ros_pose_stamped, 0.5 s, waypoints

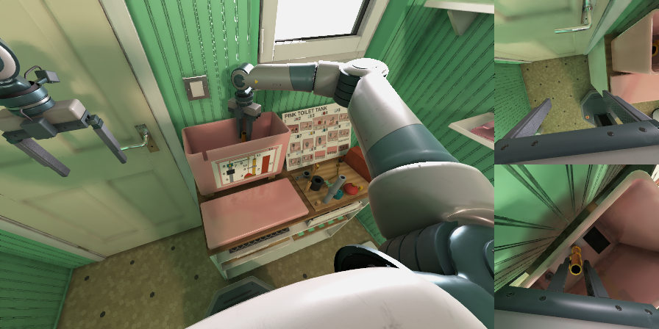R 692 -219 993, 0 0 -100, -81 -59 0, 34. L 554 263 1135, 0 0 -100, 0 -100 0, 128. Base. Head -20 48. Camera 131 -26 1469, 63 -23 -75, -34 -94 0
right_pose: {position: {x: 0.6924, y: -0.2187, z: 0.9926}, orientation: {x: 0.891, y: -0.453, z: 0.002, w: 0.001}}
right_gripper: {position: 0.0342}
left_pose: {position: {x: 0.5536, y: 0.2631, z: 1.1345}, orientation: {x: 1.000, y: 0.001, z: -0.001, w: 0.000}}
left_gripper: {position: 0.1280}
base: {forward: 0.0000, left: 0.0000, turn_left: 0.000}
head: {pan: -0.348, tilt: 0.838}

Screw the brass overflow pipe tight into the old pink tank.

right_pose: {position: {x: 0.6925, y: -0.2183, z: 0.9928}, orientation: {x: 0.991, y: 0.133, z: 0.001, w: 0.000}}
left_pose: {position: {x: 0.5537, y: 0.2632, z: 1.1345}, orientation: {x: 1.000, y: 0.001, z: -0.001, w: 0.000}}
